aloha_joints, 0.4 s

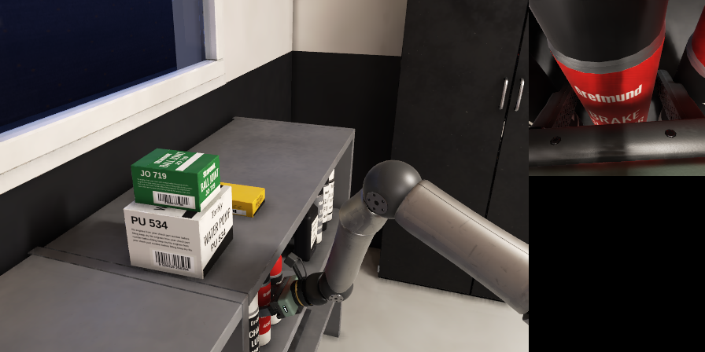R joints 20 64 -15 97 -39 -52 -154, 679 -267 112, 88 0 -47, 0 -100 0, 77. Torso joints 497. Camera 317 641 877, 32 -86 -39, -94 -35 0
[0.349, 1.110, -0.253, 1.692, -0.677, -0.905, -2.687, 0.70, 0.497]

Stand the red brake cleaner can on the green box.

[0.349, 1.110, -0.253, 1.692, -0.677, -0.905, -2.686, 0.59, 0.497]
